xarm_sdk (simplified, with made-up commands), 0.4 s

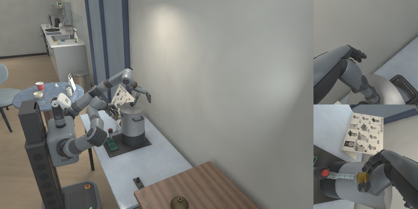R 431 22 270, 53 -21 -82, 36 93 -1, 34, tips 17 22 124, 26 72 125, 6 72 124, -13 40 66. L 631 -23 380, 0 0 -100, -100 0 0, 96, tips 17 13 122, 29 -106 123, 6 -107 125, -18 -107 121. Base. Camera 174 -1391 1115, 34 82 -46, 93 -38 2
right.set_servo_cartesian([431.5, 22.3, 270.0, -179.5, 34.6, 159.0])
right.set_gripper_position(298)
right.move_thumb(16.7, 21.9, 123.7)
right.move_index(25.8, 72.2, 125.1)
right.move_middle(5.6, 72.0, 124.1)
right.move_ring(-13.1, 39.9, 66.2)
left.set_servo_cartesian([631.2, -23.3, 379.5, -180.0, -0.1, -90.0])
left.set_gripper_position(850)
left.move_thumb(16.8, 12.7, 121.9)
left.move_index(29.1, -106.0, 123.5)
left.move_middle(5.6, -106.9, 124.6)
left.move_ring(-18.0, -107.0, 121.0)
base.move(0.0, 0.0, 0.0)

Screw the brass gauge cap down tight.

right.set_servo_cartesian([430.9, 19.6, 270.3, -179.9, 34.7, 191.1])
right.set_gripper_position(297)
right.move_thumb(16.8, 22.1, 123.7)
right.move_index(25.4, 72.8, 124.3)
right.move_middle(5.6, 72.1, 124.0)
right.move_ring(-13.2, 39.7, 66.3)
left.set_servo_cartesian([631.4, -23.8, 379.4, -180.0, -0.1, -90.0])
